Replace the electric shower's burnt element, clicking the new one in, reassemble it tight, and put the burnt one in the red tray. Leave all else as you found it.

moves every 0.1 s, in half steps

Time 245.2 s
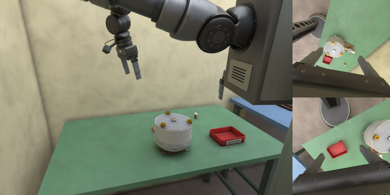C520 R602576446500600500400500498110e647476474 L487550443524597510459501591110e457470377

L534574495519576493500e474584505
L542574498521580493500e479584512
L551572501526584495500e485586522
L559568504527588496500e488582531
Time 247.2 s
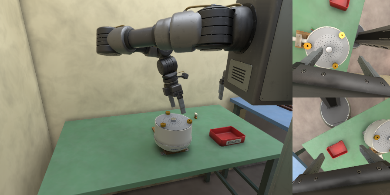C520 R602576446500600500400500498110e647476474 L539591448526596492517488402110e465512432

L507504504521580510500e534474556
L501504507518576510500e536474552
L497500508517572512500e534470547
L494500508514566512500e532470542
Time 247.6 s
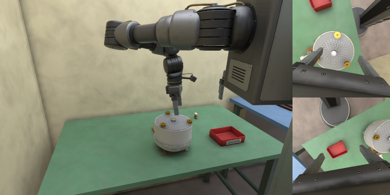C520 R602576446500600500400500498110e647476474 L540592450515599494466500406110e472506442

L493498507511558512500e529472536
L491498508511554512500e525472532
L490498510510548510500e523476527
L488498508507542510500e521478522
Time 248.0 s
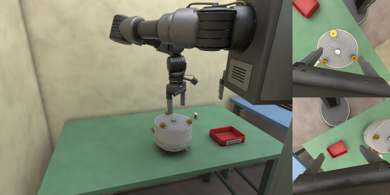C520 R602576446500600500400500498110e647476474 L538592452506600497435502424110e477501449

L490496507505534509500e517478517
L491496505504528507500e518480516
L493496504504522507500e512482513
L496498504503516506500e510492510
